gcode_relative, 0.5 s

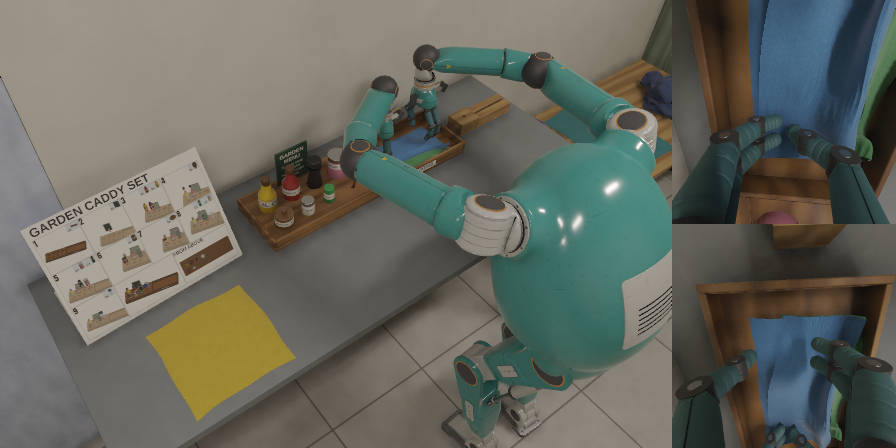R 597 -77 872, -5 0 -100, -100 -1 5, 59, tips 0 -39 146, 12 37 146, -12 37 146. L 598 85 853, 6 0 -100, -100 0 -6, 4, tips 0 11 146, 12 -10 146, -12 -10 147. Base. Camera -451 974 2074, 55 -39 -74, -58 -81 0

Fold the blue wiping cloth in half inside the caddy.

T1 G91 G1 X5.3 Y-0.3 Z0.9 A0.3 B0.6 C0.0 S58.8
T2 G91 G1 X0.6 Y-0.2 Z0.0 A0.0 B0.0 C0.0 S2.8
T2 M100 (middle) 0.0 -0.4 0.0
